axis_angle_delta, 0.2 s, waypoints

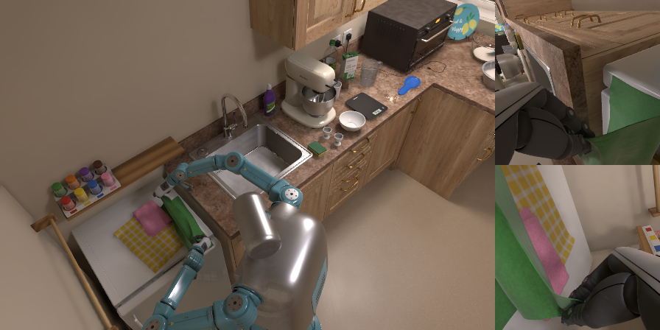R 741 -183 959, 48 -16 -86, 44 89 8, 0, tips 13 39 126, 19 51 125, 5 48 125. L 442 -19 963, 79 -29 -54, 44 88 17, 0, tips 15 -45 125, 25 -50 126, 4 -51 126. Base. Camera -193 579 2399, 32 -58 -75, -91 -41 -6

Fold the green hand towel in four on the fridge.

right position: 0.9 1.5 0.5; rotation: -0.51 0.86 0.00 0.1; gripper: 0.1; thumb: 0.4 2.6 -1.0; index: 0.0 -1.5 -0.6; middle: 0.0 -0.4 -0.3
left position: 1.4 1.7 1.0; rotation: -0.92 0.38 0.05 0.9; thumb: 0.2 -1.9 -0.9; index: -0.5 1.5 -0.7; middle: 0.1 0.6 -0.3
base: 0.0 0.0 0.0
